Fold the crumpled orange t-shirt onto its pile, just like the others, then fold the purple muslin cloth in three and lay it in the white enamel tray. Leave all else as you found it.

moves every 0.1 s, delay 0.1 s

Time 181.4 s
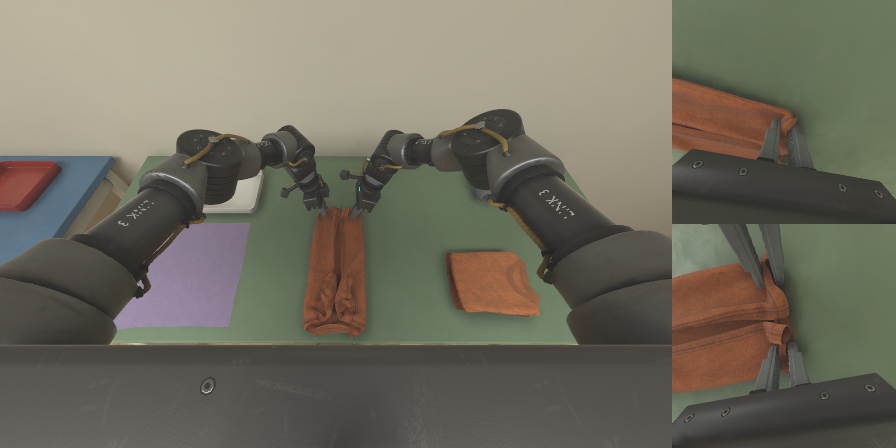C558 R513669370469595494501507600013e563566330 L490669371530595492505507600011e443573327 E500557

hold
R500502501500500500497
hold
hold
hold
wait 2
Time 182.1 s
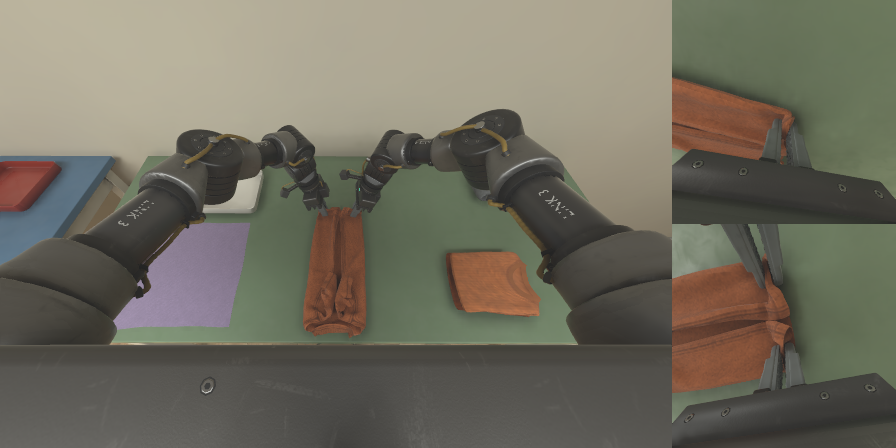C558 R513669370469595493501507600007e563566330 L490669371531595492506507600008e443573327 E500557

R501497500499500500500 L499497500499501500500
R501491498497500501500 L499491498497501499500
R500484495496499501495 L499484495495501499495
R500478492495498501500 L499478491494502499500
R500473489495498501500 L499474488495502500500
R500473486495498501500e512484502 L499473486496502500500
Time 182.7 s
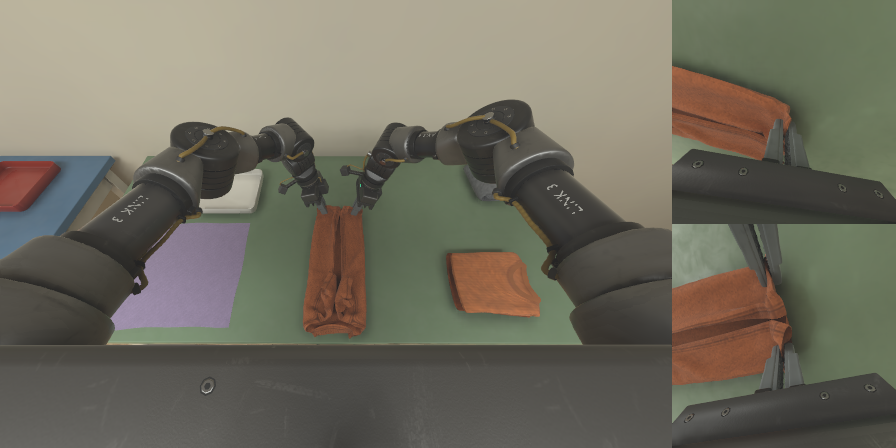C558 R513664367468594488499512599004e564562330 L489664368531594485508513599005e442569327 E500557

R499472482496499501500 L499472483497501500500
R499471479 L499470479497501500500
R499469475498499500500 L499469474
R499470471 L498470470498501500500
R499473468498499500500 L498473469
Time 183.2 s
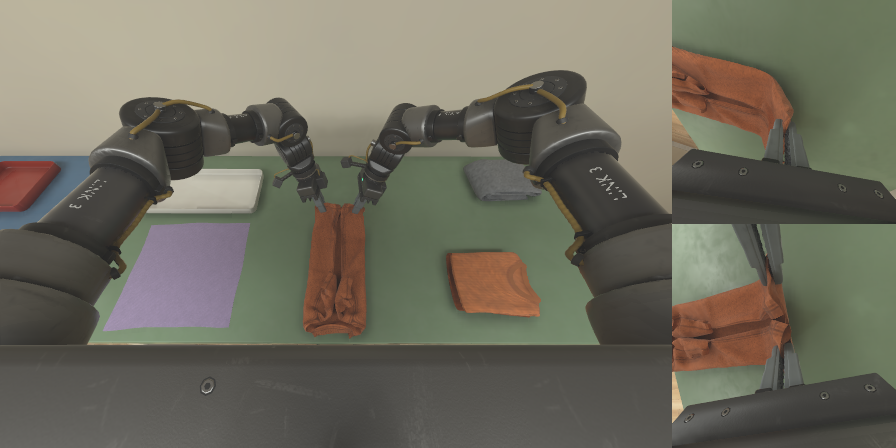C558 R513649358467593482498518598004e574551331 L489649359531593480509517598005e429560329 E500557

R499477467 L499477468
R499481468501501500500 L499481467501500499500
R498483467504502500500 L499483467503499499500
R498485465506502500500 L498485464505498500500
R498486462506502500500 L498486462506498500500
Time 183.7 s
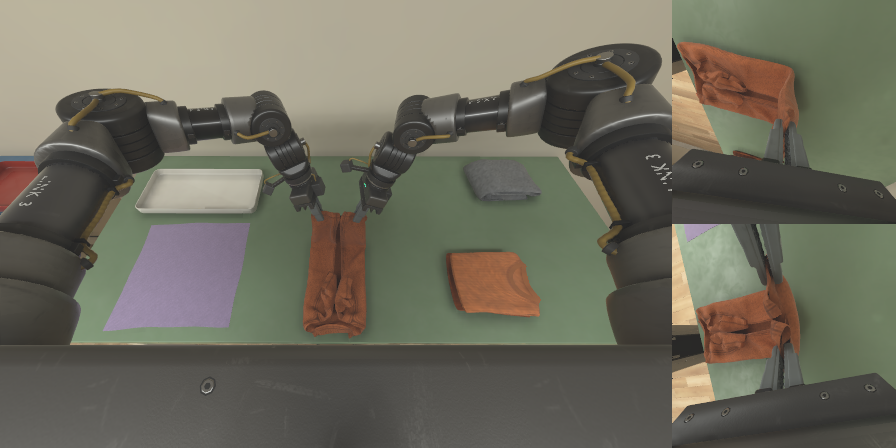C558 R512637341467593484498516599004e585543329 L488637342532593482509516598005e413557328 E500557

R499489462506502500500 L498489461506498500500
R499492462506502499500e504491499 L499492462506498499500
R499497463507502499500e496493501 L499497462507498499500
R498501464507502500500 L498501464507498500500
R498507464507502500500 L498507464507497500500
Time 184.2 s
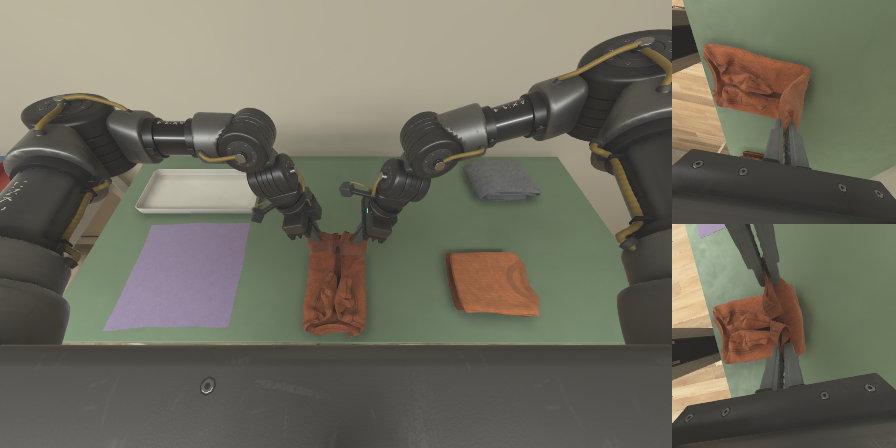C558 R511633322467594497502504600004e589540328 L488633323533594495505503600005e405557325 E500557

R498513465506502499500 L499513465507497500500
R499517466507503499500 L499517466507498500500
R499519468507503499500 L498520467507498500500
R498521469508502499500e457521506 L498521469507498500500e528512505
R498520471507502499500e449520504 L499520471507497500500e536506508
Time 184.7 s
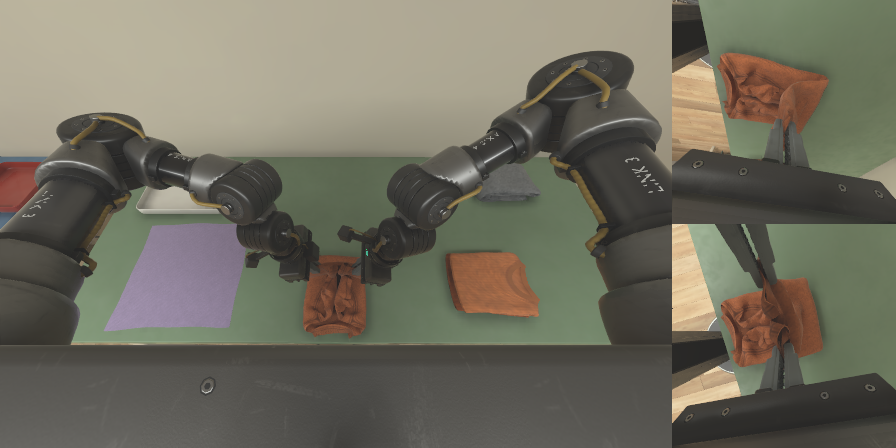C558 R511640304468594511507491599004e578547331 L487640305533594509500491600005e410565325 E500557

R499519473506502500500e448519501 L499519474506498500500e540502507
R499519474505502500500 L499519474504499500500e540507503
R499520476504501500500 L499520476503499500500e538513499
R499521477503501499500e445525489 L498521476503499500500e542515497
R500521481503502499500e451529486 L498520481504499501500e542515497
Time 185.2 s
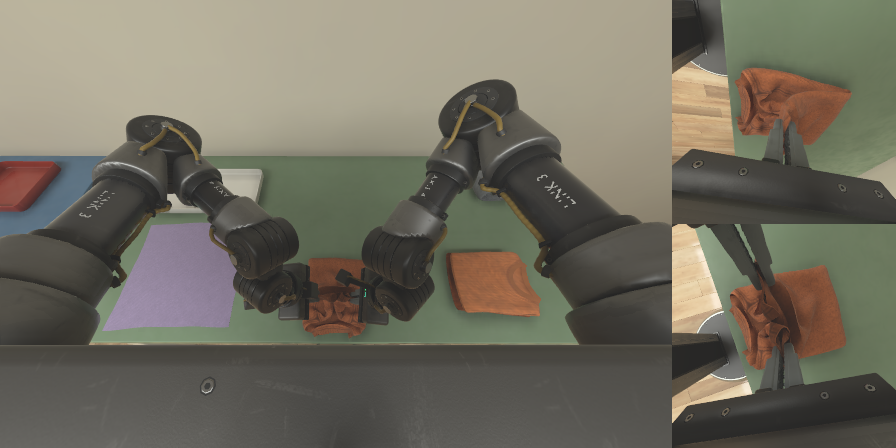C558 R510649290468593521510481598004e551557330 L486649291533593518497482598004e429569328 E500557

R500521486503502499500e457525484 L499520486503499501500e532517494
R500520492503501500500e478522489 L500520492e510521493
R500518497e500521495 L499519497501499500500e490523493
R500514500e513517499 L499514501
R500509501e514511501 L500509501
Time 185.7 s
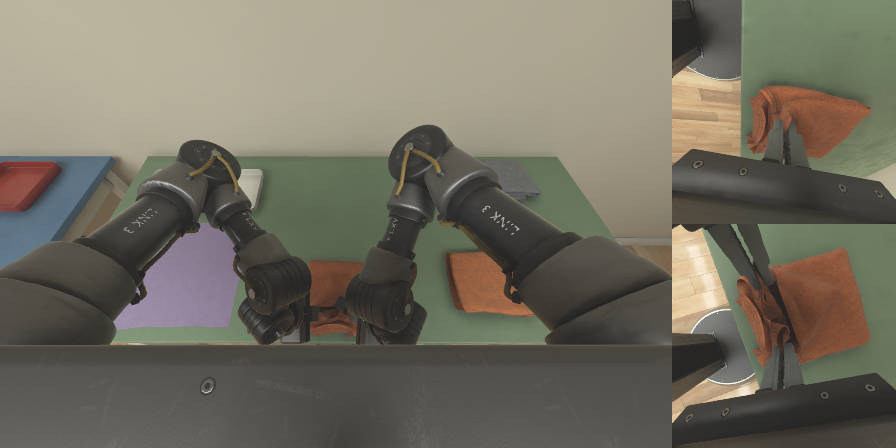C558 R510660284469592525511477597004e537571325 L486660285532592523496477597004e439579325 E500557

hold
R501501500
hold
hold
hold
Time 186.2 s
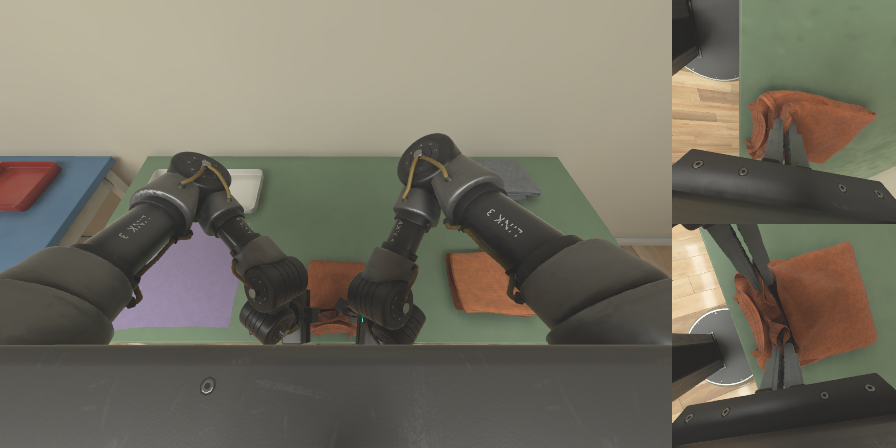C558 R510662284469592525511477597004e541574325 L486662285532592523496477597004e434583324 E500557

R500500499 L500500498
R500499497 L500500496
R500499494 L500499494
R500499493 L499498494
R499499495 L499498495
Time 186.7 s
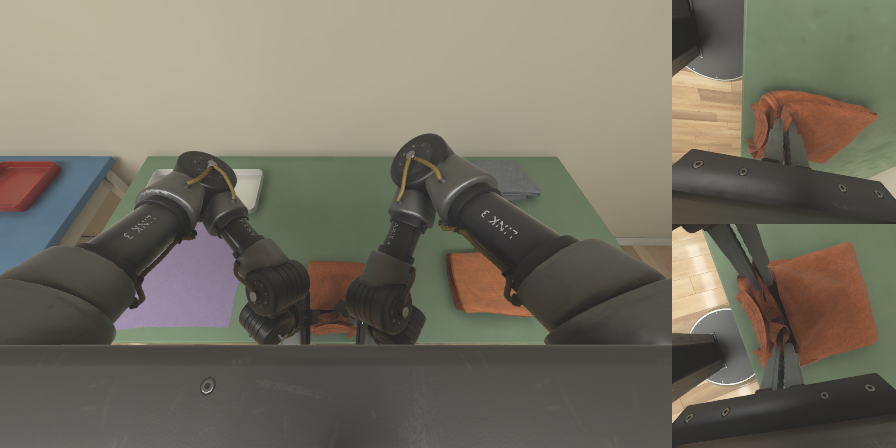C558 R510662282469592525511478597004e537573324 L486662283533592523495477597004e437582324 E500557

R500499497 L499499497
L500500499
hold
hold
hold
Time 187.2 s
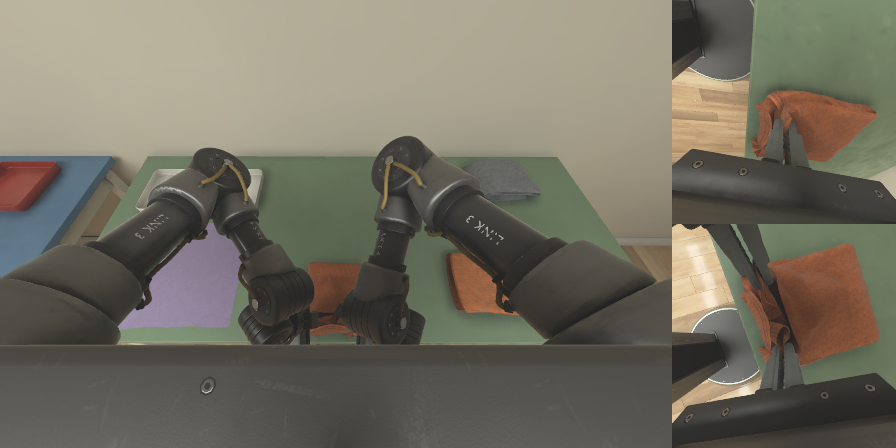C558 R510661281469592525511477597004e530572321 L486661282533592523496478597004e443581324 E500557

L500500500501500500500
hold
R500500500 L500500500
R500500500500500500520 L500500500500500500519
hold
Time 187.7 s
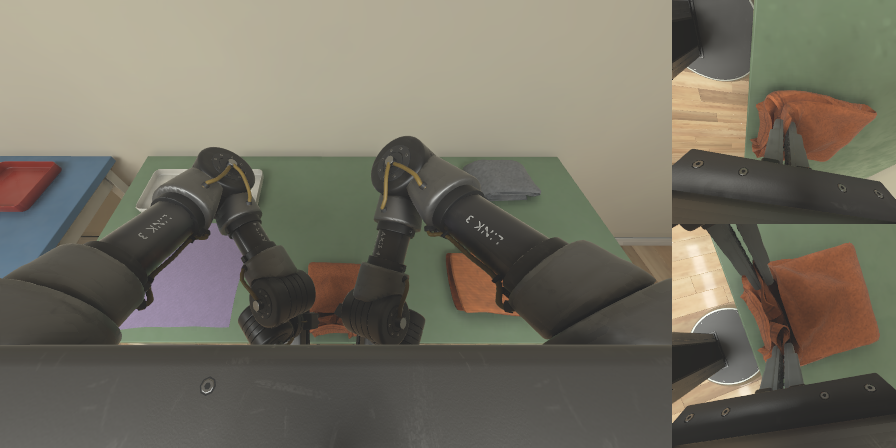C558 R510661281469592525511477597004e529572321 L486661282532592523496477597004e445581324 E500557

hold
hold
hold
hold
hold
R500500499 L500500499e504497501
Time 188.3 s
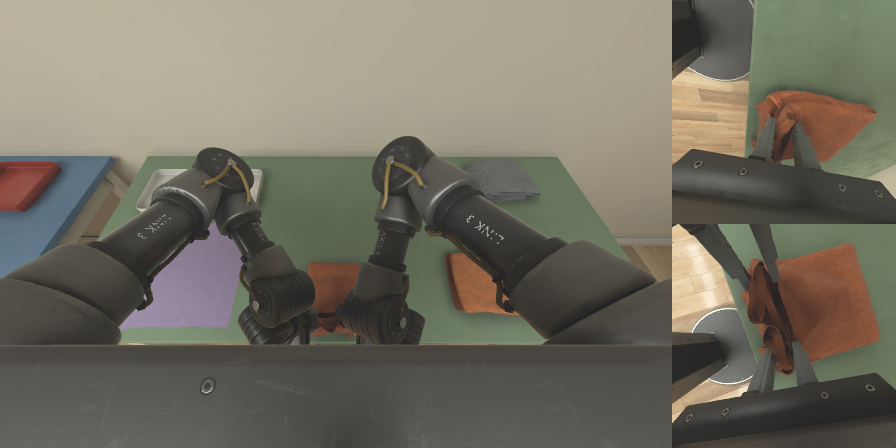C558 R510661281469592525511477597024e530572322 L486661282533592523496477597023e445581324 E500557

R500499498 L500500498e507495502
R500499496498499500500 L500499496498501501500e494499503
R500499495495499499500 L499499494495501501500e473505503
R501499491490497499500 L499498491490503502500e455508502
R500496488486495499500 L499496489486504502500e451504500
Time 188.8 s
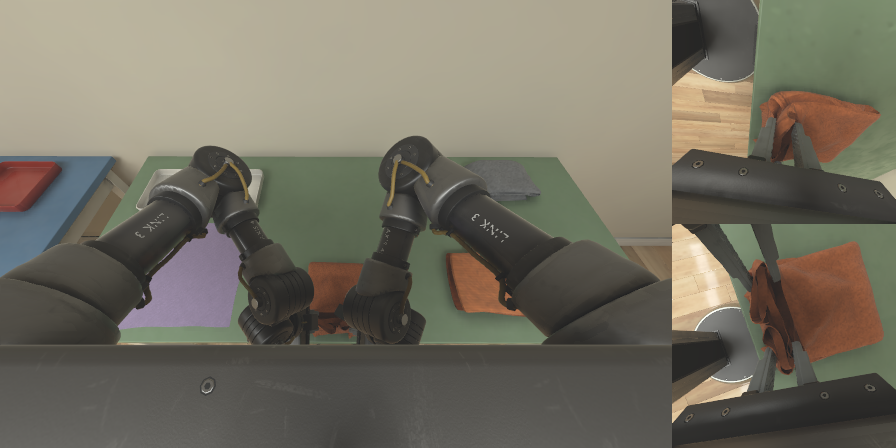C558 R510661280470593522510480597024e535573324 L486661280532593520497480598023e442580324 E500557

R503487492485495500500 L497487492485505502500e457490503
R506477498486495500500 L495479498486505502500e466476507
R511472504487496499500 L490473505488505502500
R513472509489497498500 L486471511490505503500
R514480514496498498500 L484475518496508504500
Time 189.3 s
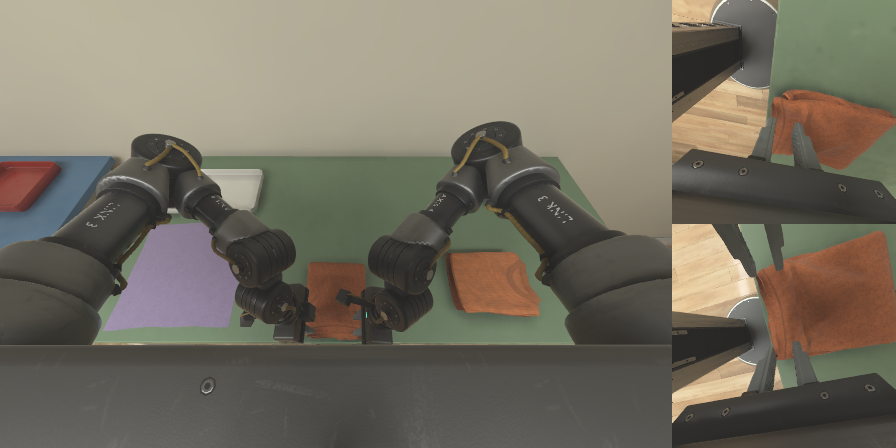C558 R512653277471596497503503600024e566569329 L483654278529596495505503600023e422573326 E500557

R512490518503499498500 L483482522503512504500
R512495522507500497500 L482487528507515504500
R511496524508500497500 L482488533508515504500
R511497527508500497500 L481489539508515504500
R510498529508500497500 L482490542508515504500
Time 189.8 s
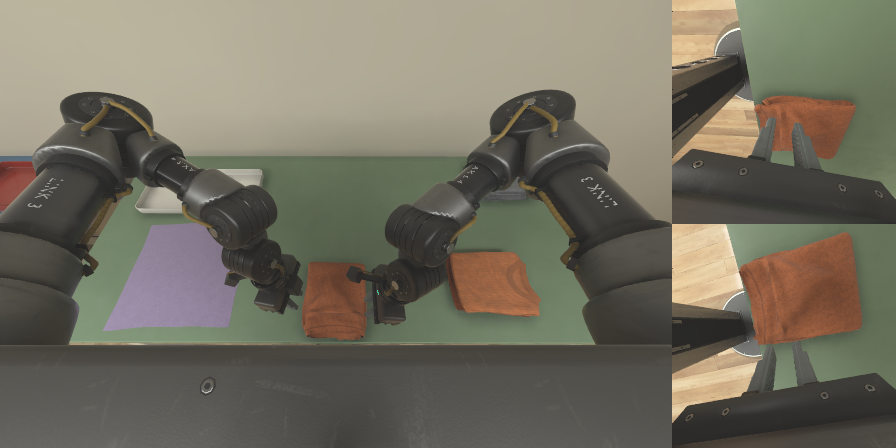C558 R519647287475597500501500600024e575558331 L474644291520598494526501597023e412557328 E500557

R510498530508501498500 L483491544508515504500e481478496
R509498529508501498500 L485492545508515504500e485480496
R509498528508500498500 L487493545508515504500e488484497
R507499527508500497500 L489495543508515504500e491488497
R505499526508500497500 L492496543508515504500
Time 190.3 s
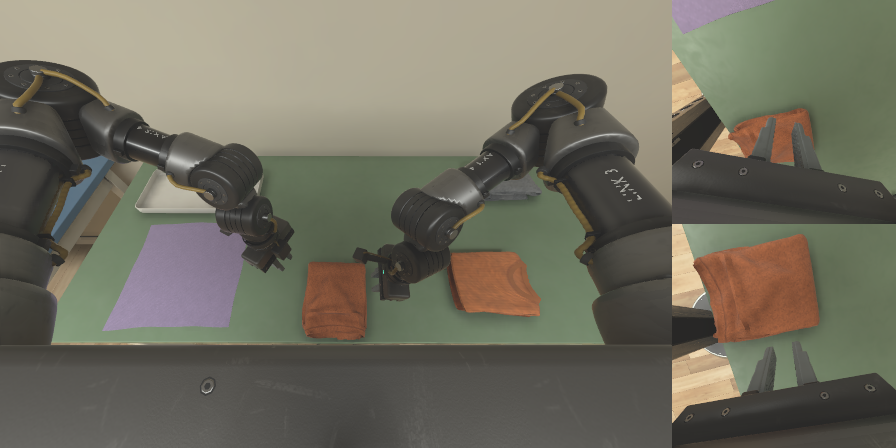C558 R524646302479597514501486599024e580553330 L466639313513599503551491586023e403546325 E500557

R503500523508500497500 L495498541508515504500
R502499522509500497500 L499498539508515505500
R502499520508501498500 L501499537508514506500
R502499519509501498500 L503500536509514506500
R502500519509500497500 L504500536509514506500e517495505
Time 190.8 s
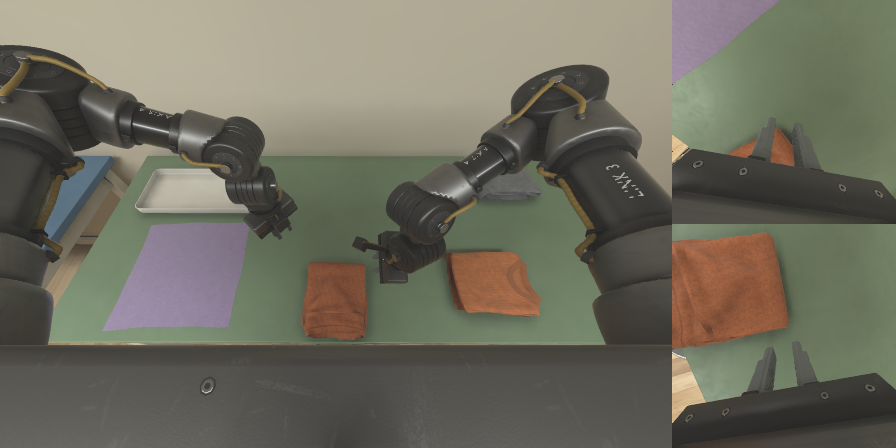C558 R525645314484595528500472596024e578550331 L464638334507599513573486567023e404543326 E500557

R500500518508500497500e483495502 L505500535508514506500e519494506
R500500518508500497500 L505500536508514506500
R500501517509500497500 L507500535509514506500
R501500516509500497500 L509499535509514507500
R500501516509500497500 L511499534509514507500
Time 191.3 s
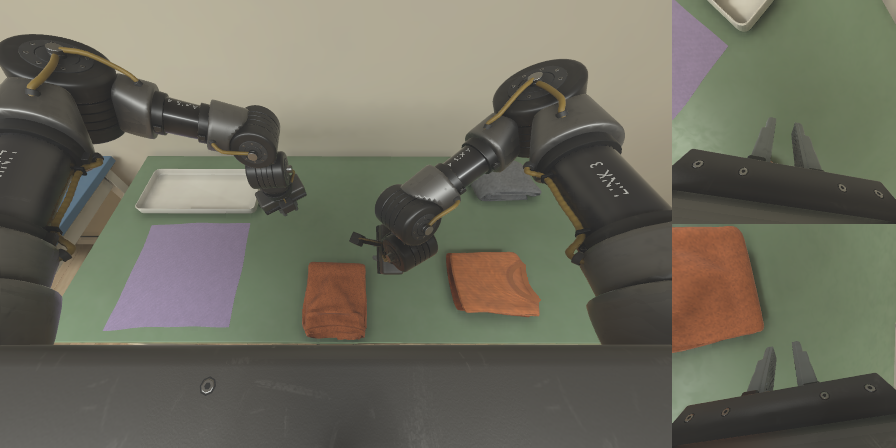C558 R526646324488590542499458591024e571549331 L466638353501596527589487544023e413541328 E500557

R499501516509500497500 L513499534508514506500
R498501515508500497500e475499500 L515500534508514506500
R498501514508501497500e470497499 L516500534509514506500e522500503
R497501513509501497500e465498498 L518500533509515506500
R496501512509500498500e464498496 L519499532508514506500
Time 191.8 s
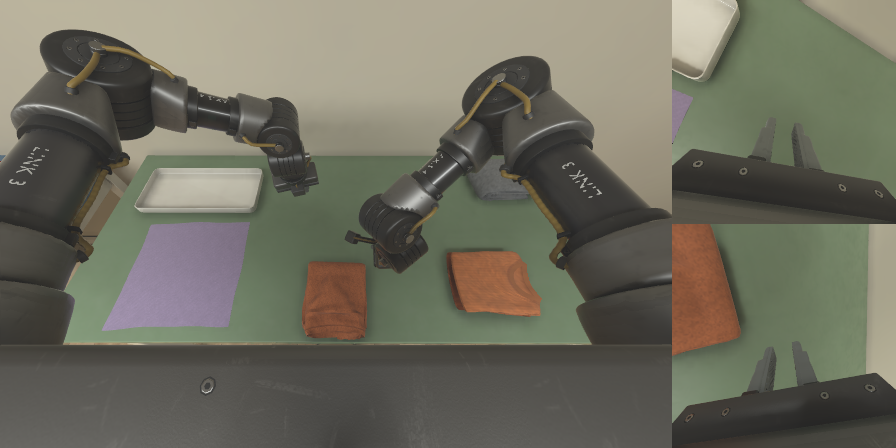C558 R525646332493583555497445583024e559549331 L473638371498591540598493519023e424541330 E500557

R497502509507500498500e471502495 L518501525507511505500
R497501506505500498500 L514500518505508503500
L508498509503504501500
R499500501 L502500502
hold
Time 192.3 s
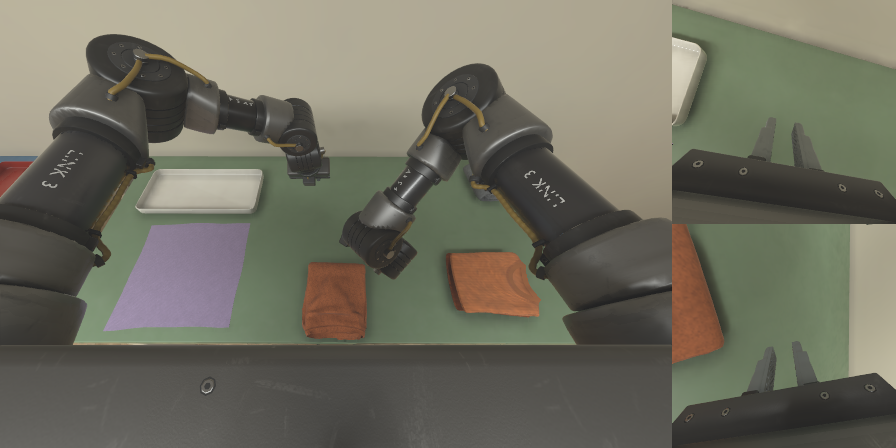C558 R523647336495577564495436577024e546550330 L480639382500587550600500501023e433543330 E500557

L500500500500500500500
hold
hold
B494500500
B484500501
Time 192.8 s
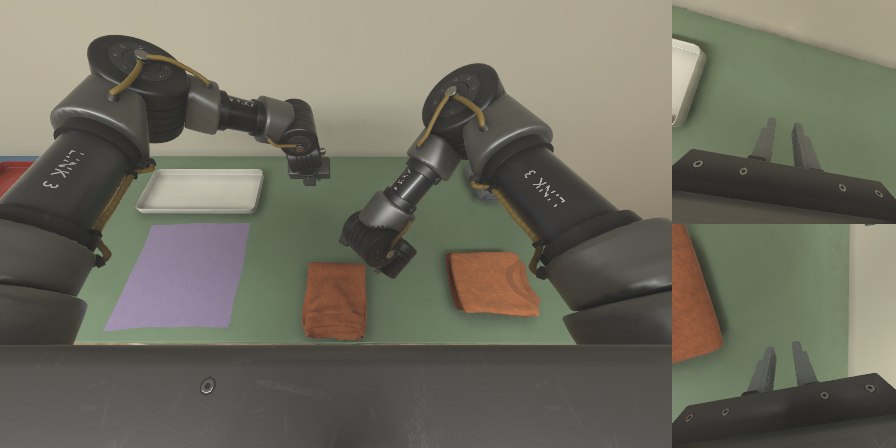C558 R523647336496577564495436577024e546550330 L481639382500587550600500501023e433543331 E500557

B470500501
B458500501
B448500500
B440500500
B436500500
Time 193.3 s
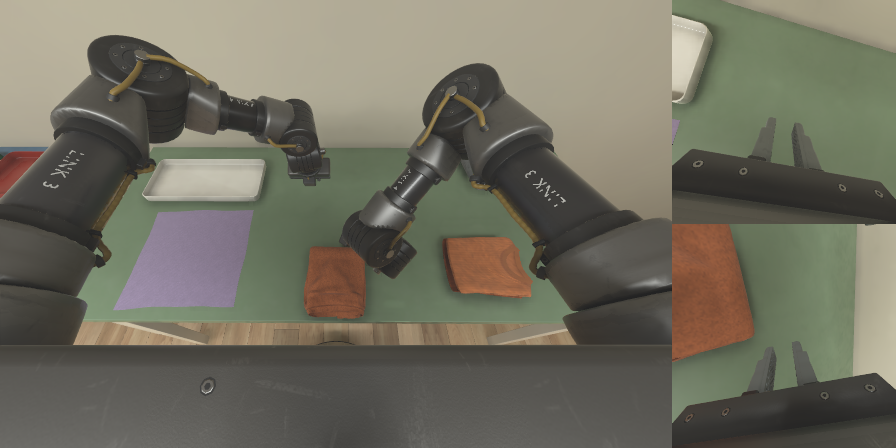C558 R523647336496577564495436577024e547550329 L481639382500587550600500501023e433543330 E500557

B433500500
B434500501
B437500501
B442500501
B452500500
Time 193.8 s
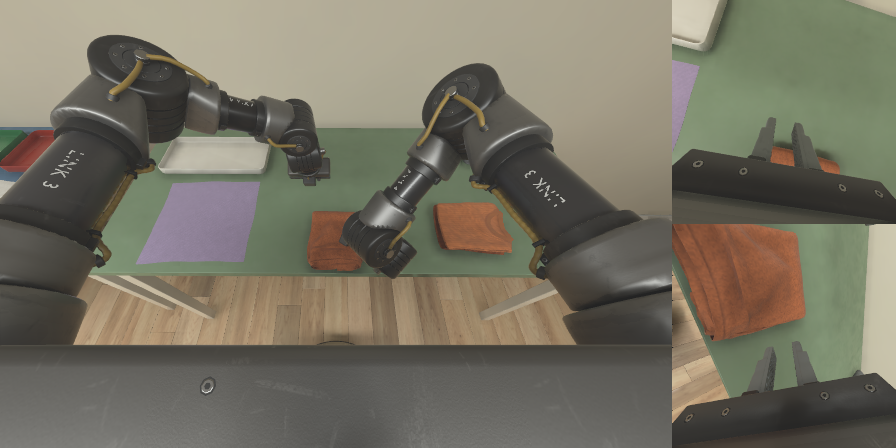C558 R523647336496577564495436577024e546550330 L481639382500587550600500501023e433543331 E500557

B461500500
B474500500
B487500500
hold
hold
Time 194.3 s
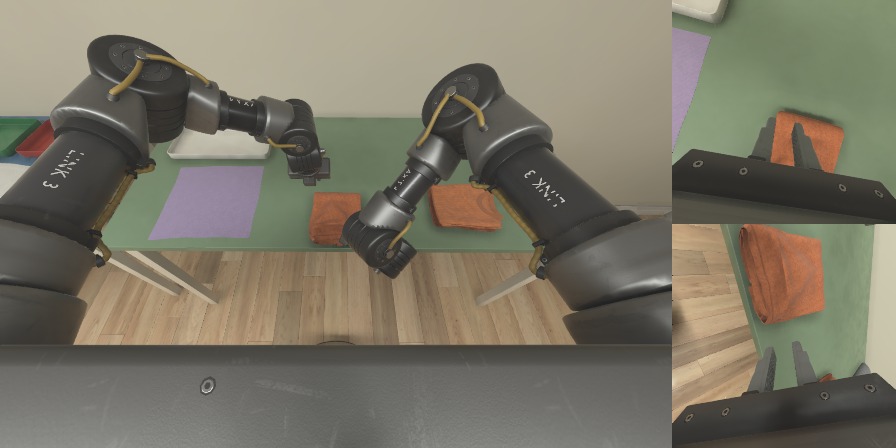C558 R523647336496577564495436576024e546550331 L481638383500586550600500501023e433543332 E500557

hold
hold
hold
hold
Le492513501
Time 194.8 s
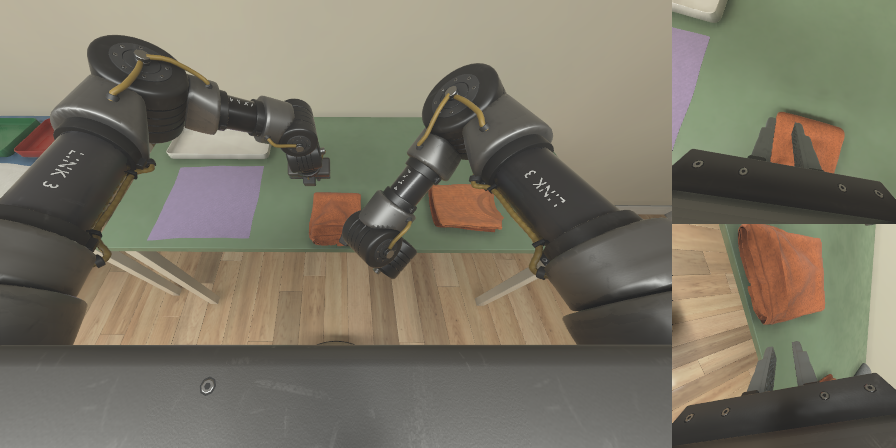C558 R523647336496577564495436577024e546550330 L481638383500587550600500501023e433543331 E500557

Le485524500
Le484529499
Le488526498
Le489529497
Le491529496
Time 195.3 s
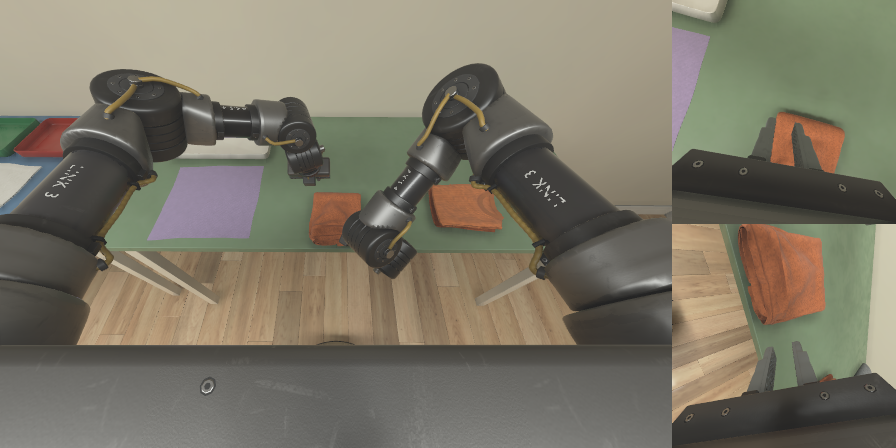C558 R524647336496577564495436577024e547550330 L481639382500587550600500501023e428553330 E500557

Le493530495
R500500500500500500540 L500501500500500500540e495530494
R496501500500498500540 L504502504500500500540e502522496
R489502500500495500540 L510505511499501500540
R481504500500492500540 L519508518498501500540
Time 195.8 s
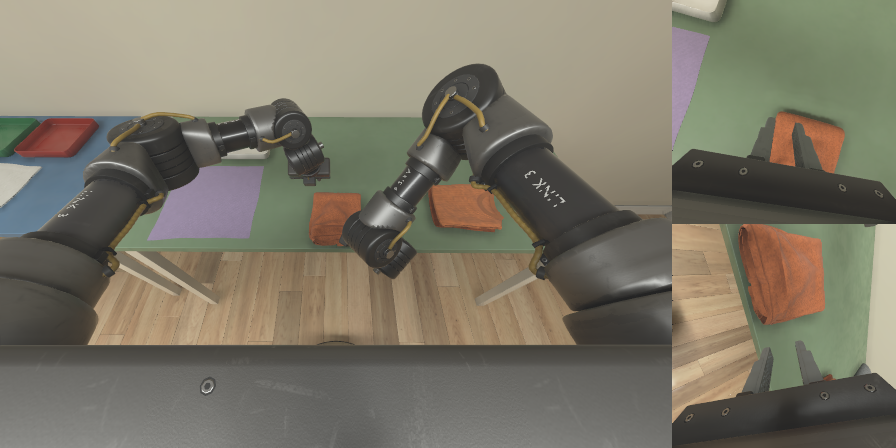C558 R523647336495577564494436577040e547550330 L481639383500587549600500501032e425567328 E500557

R476507499500490500540 L525512523498501500540
R474510498500488500540 L526514523497502500529
R474512498500487501527e522518502 L524515522497502500500
R475512498501487501500e530525500 L520515517497502500500
R479513498502489501500e528527499 L516517512498502500500
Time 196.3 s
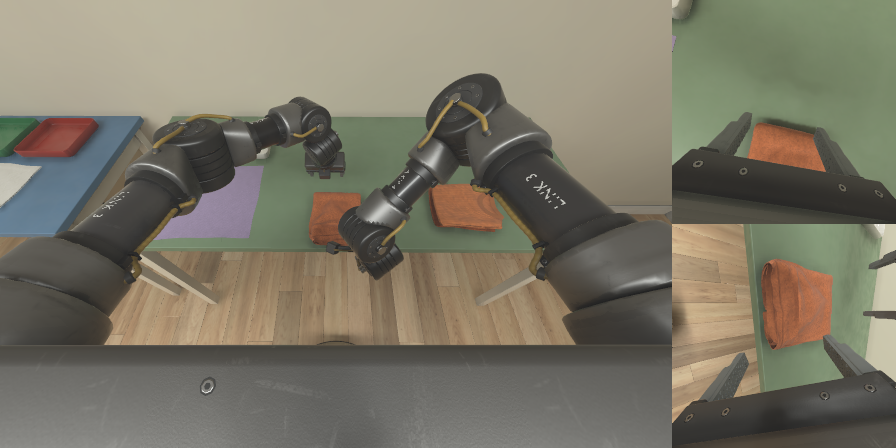C558 R511651335484577562480436574110e551555330 L492645394501589545600500498090e443568328 E500557

R481515499506493502500e517533495 L513517508499502500500
R483518499512499504500e501544491 L509520504
R485520498515503506500e488546487 L507520503
R486521497516504506500e479543485 L506522502
R489519499516505505500e481541484 L505521501
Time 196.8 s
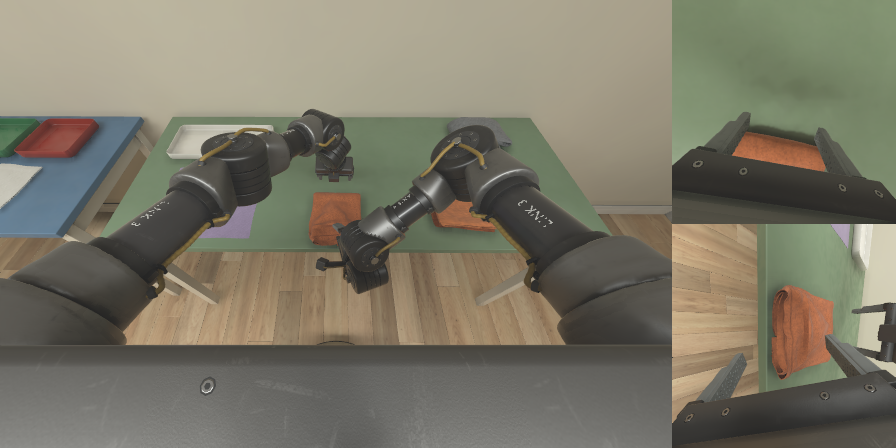C558 R501660335475566571477425562110e555574327 L498655398502591542600500496090e459572324 E500557

R491514500515506505500e487539482 L504517503e534510484
R494510500513508504500 L504517501e523511487
R496507501512511503500 L500518498e501514494
R498505502510513502500 L498514500e490514499
R498503502510514501500 L497512502e495511498
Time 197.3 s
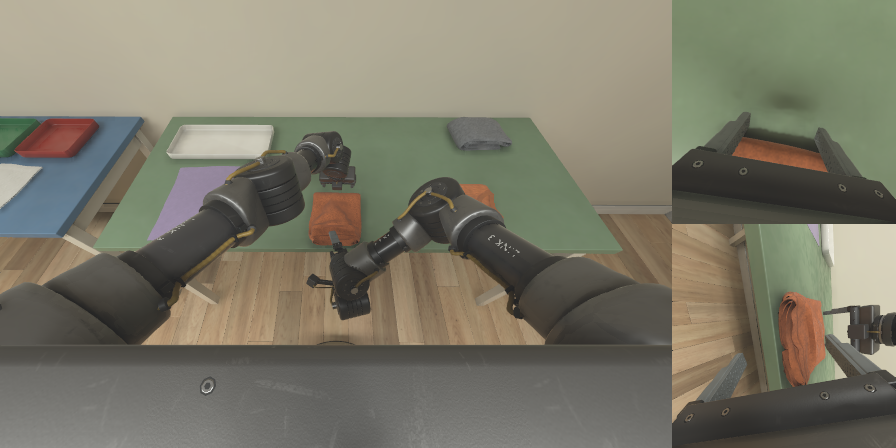C558 R497667335482544588491410543110e550595317 L500665398502591542600500496090e469578318 E500557

R500501502508512501500 L499511501e500508497
R501500501506509501500 L500508499e499507497
R502499501504505501500 L501504500e498504499
Le499501500
hold
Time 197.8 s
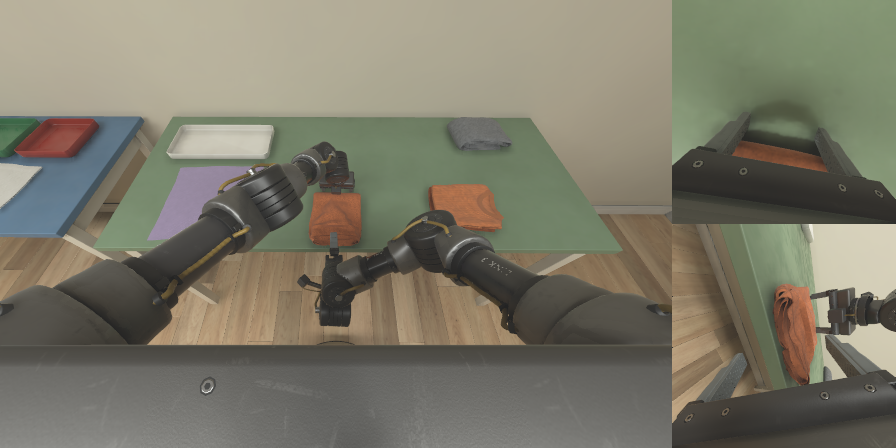C558 R497668336498533594499405533110e549606309 L499669398502591542600500496090e468582317 E500557

R499500500500500500500
hold
hold
L500498499e495503501
L500499496e486506503
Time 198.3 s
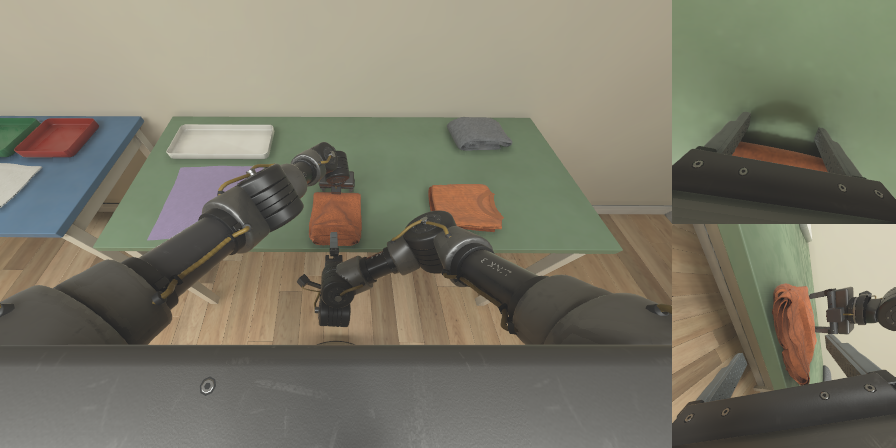C558 R497668336498532595500405532110e549606309 L499670398502590543600500496090e468582317 E500557

L499500491
L499501486
L499501484
L499500484
L500500485
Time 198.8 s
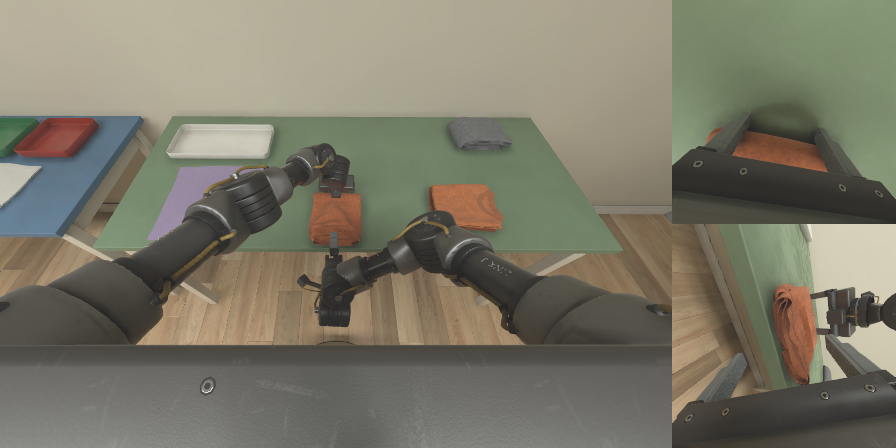C558 R497668336498532595500405532110e550606309 L499669393502590543600500496090e457588318 E500557

L500500485
L500500485
L499500485
L499500485
L499500486
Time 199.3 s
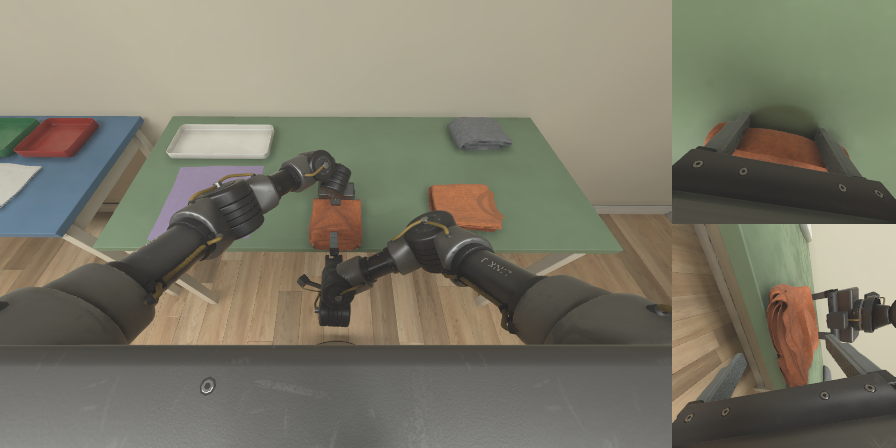C558 R497668336498532595500405532110e549606309 L499669386502590543600500496090e447593317 E500557

L500500486
L499500485
L500500488
L499500491
L500500494
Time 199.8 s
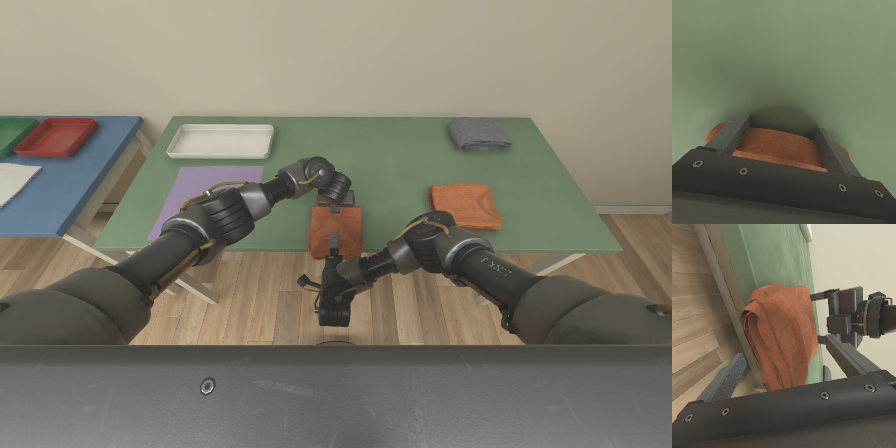C558 R497668336498532595500405532110e549606309 L499669378502590543600500496090e442597316 E500557

L500500497
hold
hold
hold
hold
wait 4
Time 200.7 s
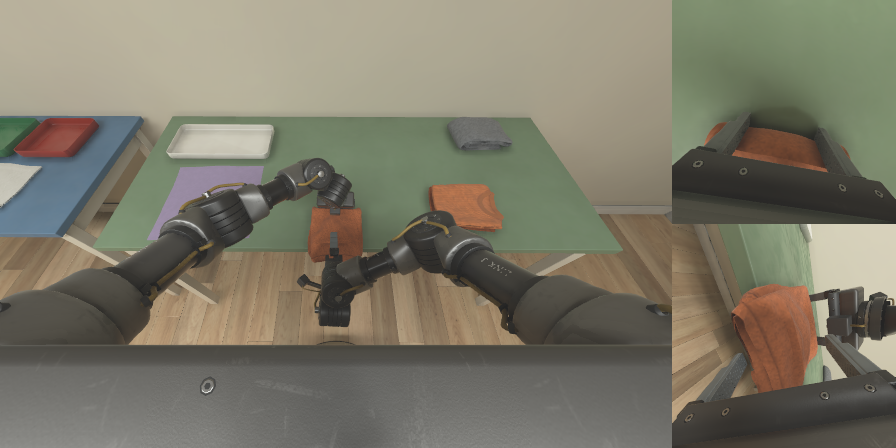C558 R497668336498532595500405532110e549606309 L499669377502590543600500496090e441597316 E500557

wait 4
L500500496
L499500493
L499500491
L500500491
L500500494
hold
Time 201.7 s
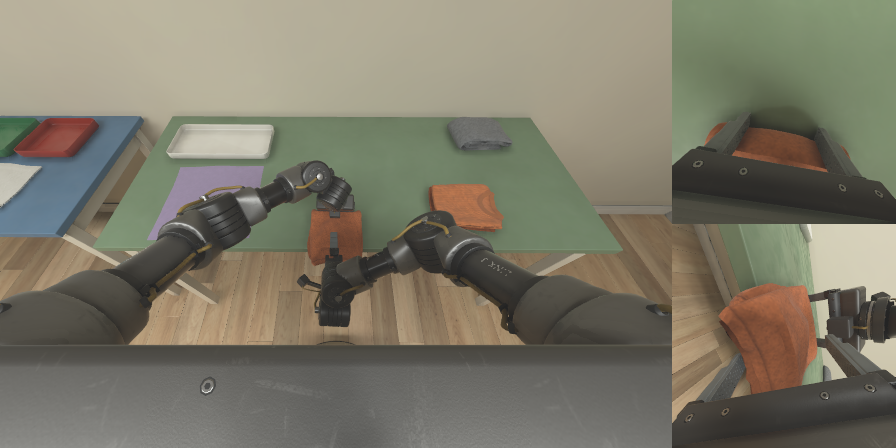C558 R497668336498532595500405532110e549606309 L499669374502590543600500496090e440599315 E500557

hold
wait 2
R500499501500500500495
R501499503
R501499502
R500499500500500500495e500497502
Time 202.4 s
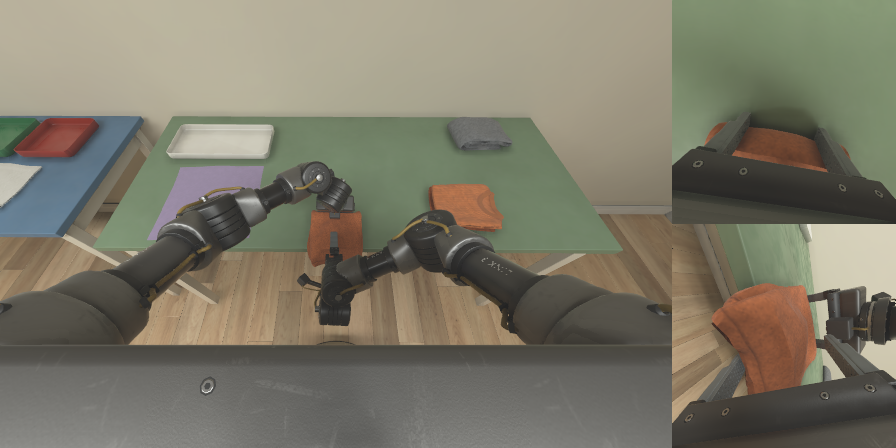C558 R497667337498532595500405532105e549606309 L499669373502590543600500496090e440599315 E500557

R499498498500500500495
R500498498500500500495
R500499497500500500495
R500500498500500500495
R500500498500500500495
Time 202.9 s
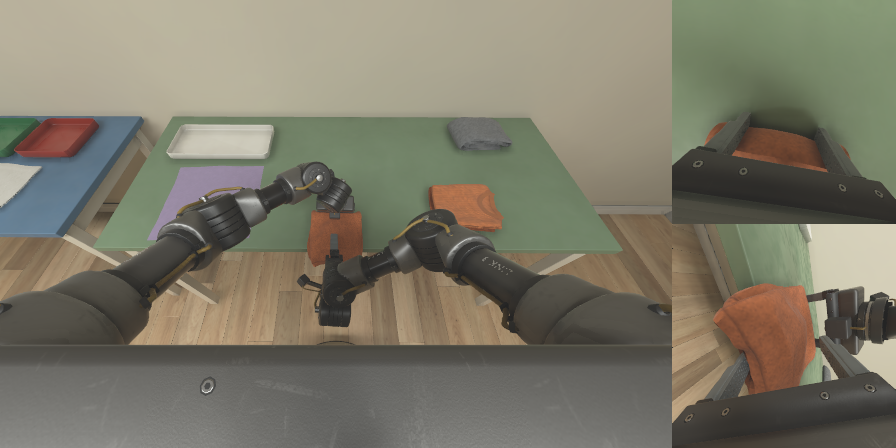C558 R497667336498532595500405532092e550606309 L499669373502590543600500496090e440599314 E500557

R500500499500500500495
R500500499500500500495
R500500499500500500495
R500499499500500500495
R500499500500500500495
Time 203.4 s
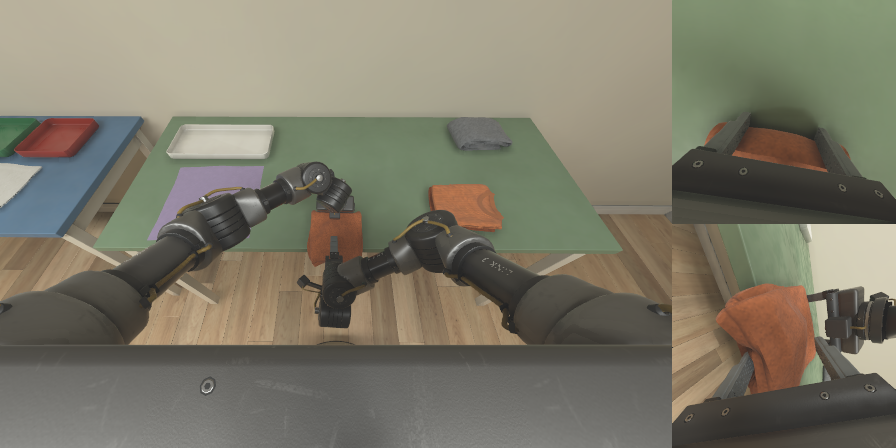C558 R497667336498533595500405533080e550606309 L499669373502590543600500496090e440599314 E500557

R500500500500500500495
R500500500500500500495
R500500500500500500495
R500500500500500500495
R500500500500500500495
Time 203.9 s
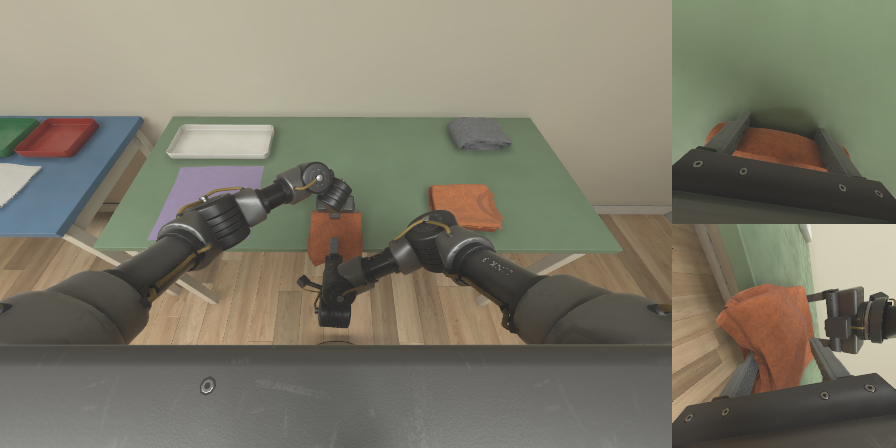C558 R497667336498533595500405533067e550606309 L499669373502590543600500496090e440599314 E500557

R500500500500500500495
R500500500500500500495
R500500500501500500495
R500499500501500500495
R500499500500500500495
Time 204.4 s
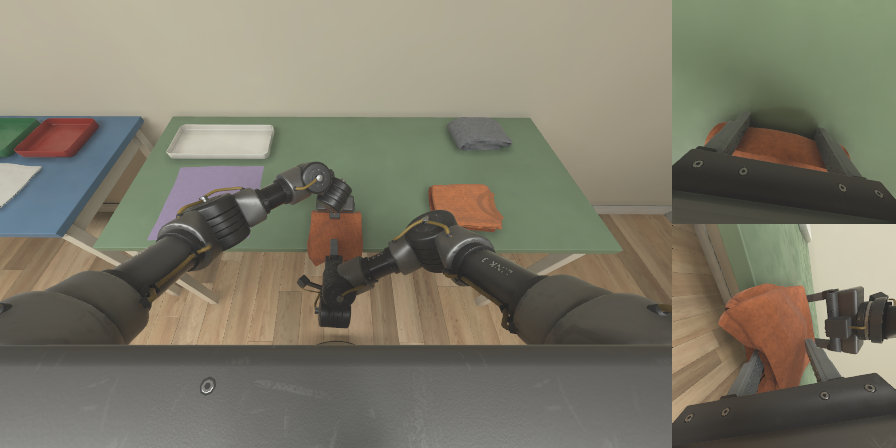C558 R497667336498532595500405532055e550606309 L499669373502590543600500496090e439599314 E500557

R500500500500500500495
R500500500500500500495
R500500499500500500495
R500500499500500500495
R500500500500500500495
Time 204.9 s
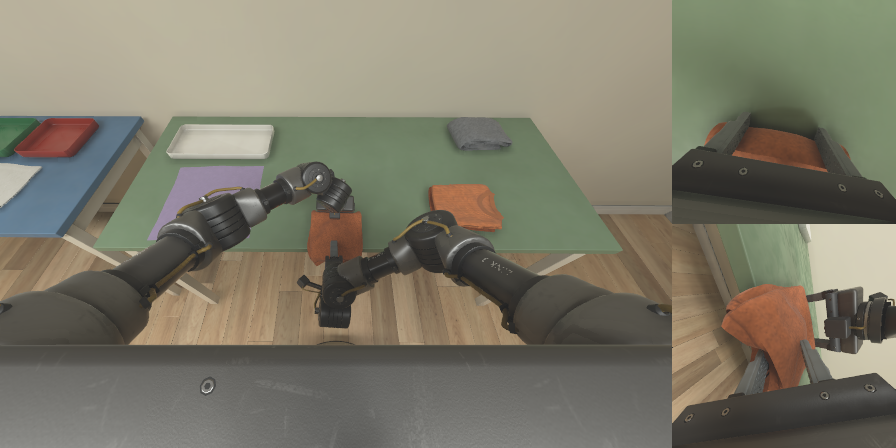C558 R497667336498532595500405532042e550606309 L499669373502590543600500496090e440599314 E500557

R500500500500500500495
R500500500500500500495
R500500500500500500495
R500500500500500500495
R500499500500500500495
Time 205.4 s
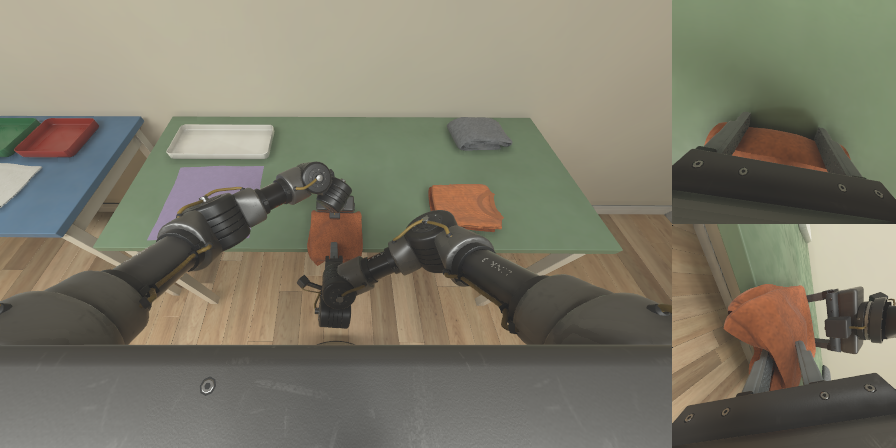C558 R497667336498532595500405532030e550606309 L499669373502590543600500496090e440599314 E500557

R500499500500500500495
R500500500500500500495
R500500500500500500495
R500500500500500500495
R500500500500500500495
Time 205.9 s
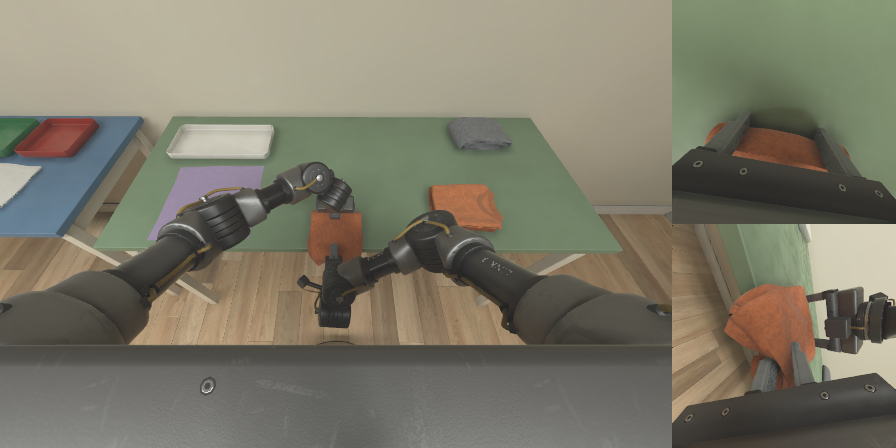C558 R497667336498532595500405532018e550606309 L499669373502590543600500496090e440599314 E500557

R500500500500500500495
R500500499500500500495
R500500500500500500496
R500500500500500500497
hold
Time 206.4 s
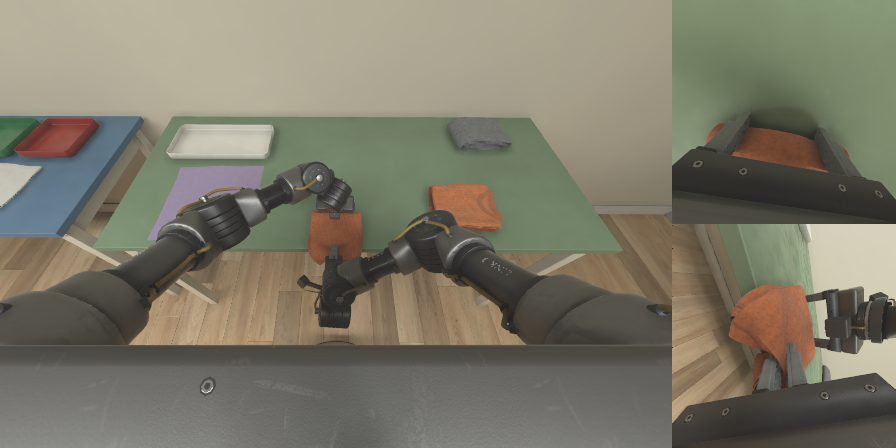C558 R497667336498532595500405532008e550606309 L499669373502590543600500496090e440599314 E500557

R500500499500500500497
hold
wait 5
R500499500
hold
hold
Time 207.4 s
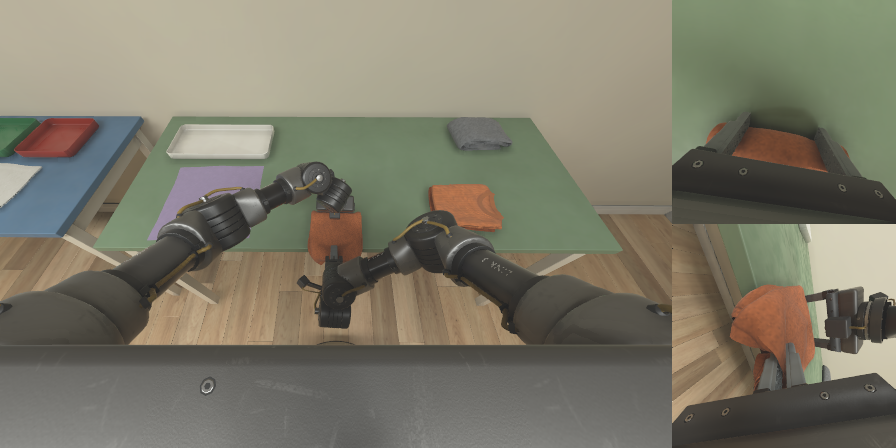C558 R497667335498532595499405532007e550606309 L499669373502590543600500496090e440599314 E500557

hold
L500498500
L500488503
R500500500 L499476507
L497465507498500500500
L492459504497500500500
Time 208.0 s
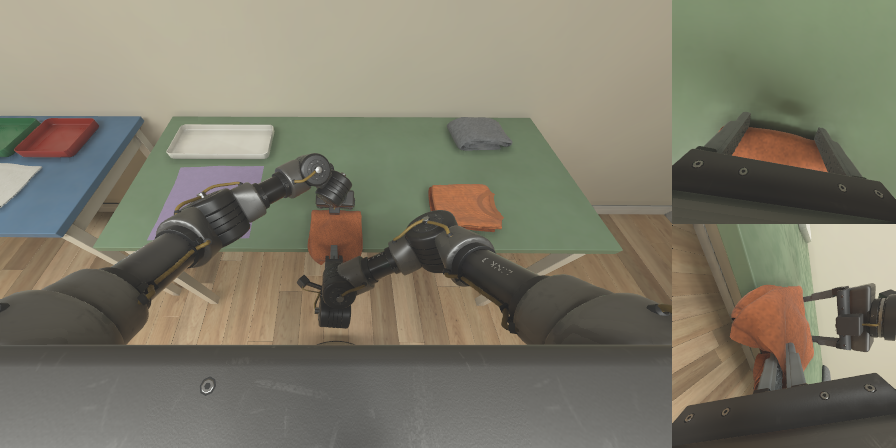C558 R497667336498532595499405532007e550606309 L498663375502590543600500496090e440597316 E500557

L481459500496500501500
L471462498495500500500e479464519
L460467495494500500500e463443526
L451470493493499501500e454437523
L450475489492499501500e456449513
